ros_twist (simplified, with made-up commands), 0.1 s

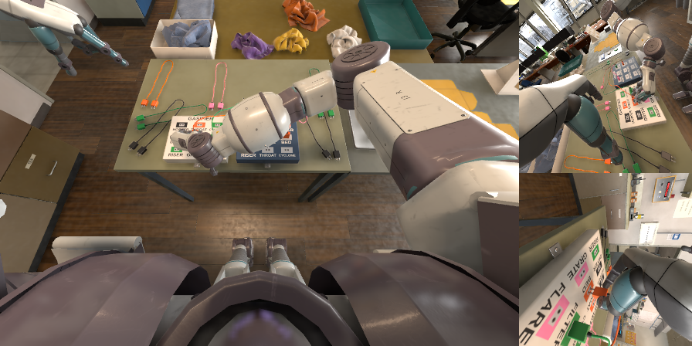R 506 272 89, 80 -1 -60, 1 100 0, 10, tips 23 36 153, 23 77 155, 9 56 78. L 560 468 348, 0 0 -100, -26 97 0, 85, tips 22 14 152, 22 -129 153, 8 -54 93. Base. Head 0 69. Camera 91 0 698, 36 0 -93, 0 -100 0

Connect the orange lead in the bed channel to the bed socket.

right_twist: {linear: {x: -0.003, y: 0.009, z: 0.002}, angular: {x: -0.04, y: -0.13, z: 0.00}}
right_gripper: {position: 0.000}
right_thumb: {thumb_x: -0.012, thumb_y: 0.012, thumb_z: 0.007}
right_index: {index_x: 0.001, index_y: -0.012, index_z: -0.002}
right_middle: {middle_x: 0.000, middle_y: 0.000, middle_z: 0.000}
left_twist: {linear: {x: 0.000, y: 0.000, z: 0.000}, angular: {x: 0.00, y: 0.00, z: 0.00}}
left_gripper: {position: 0.085}
left_thumb: {thumb_x: 0.000, thumb_y: 0.000, thumb_z: 0.000}
left_index: {index_x: 0.000, index_y: 0.000, index_z: 0.000}
left_middle: {middle_x: 0.000, middle_y: 0.000, middle_z: 0.000}
cmd_vel: {linear: {x: 0.000, y: 0.000}, angular: {z: 0.00}}
head: {pan: 0.00, tilt: 0.00}
